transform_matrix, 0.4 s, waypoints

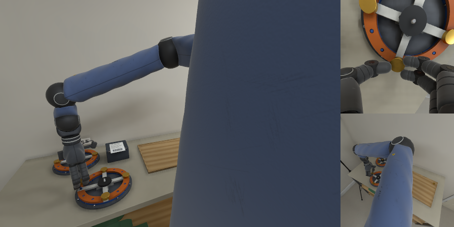R 712 263 59, 0 0 -100, -99 -13 1, 19, tips 0 -23 159, 15 20 160, -15 18 160. Base. Camera 64 229 491, 82 -51 -26, -53 -85 -1
matrix: 0.134 -0.991 -0.005 0.712 -0.991 -0.133 -0.003 0.263 0.003 0.005 -1.000 0.059; gripper: 0.019; thumb: 0.000 -0.023 0.159; index: 0.015 0.020 0.160; middle: -0.015 0.018 0.160
base: 0.000 0.000 0.000

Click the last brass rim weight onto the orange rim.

matrix: 0.134 -0.991 0.000 0.712 -0.991 -0.134 0.002 0.265 -0.002 0.000 -1.000 0.047; gripper: 0.005; thumb: 0.000 -0.016 0.155; index: 0.015 0.013 0.157; middle: -0.015 0.014 0.158
